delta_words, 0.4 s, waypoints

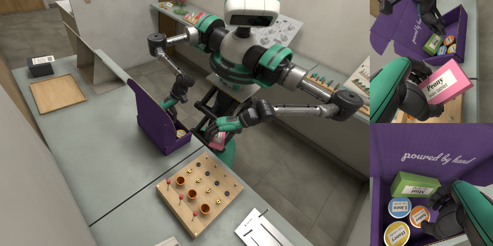R -7 663 618, 22 97 -11, -97 21 -11, 28, tips 15 25 125, 21 67 125, 4 68 125, -12 68 122, -28 68 109. L 203 601 491, -12 99 -11, 96 8 -25, 52, tips 15 -14 125, 21 -81 126, 4 -81 125, -12 -80 122, -27 -75 109. Base. Camera 1574, 8 73 68, 99 -11 0

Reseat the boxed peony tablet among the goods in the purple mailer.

R up 18 near 14 tipaway 2 ccw 18 tipleft 13 close 18t500513498i500490499m500493500r500494500l500496500 L right 9 up 1 near 9 tipaway 0 close 15t501461489i500522496m500514497r500505499l500500500 B500500500
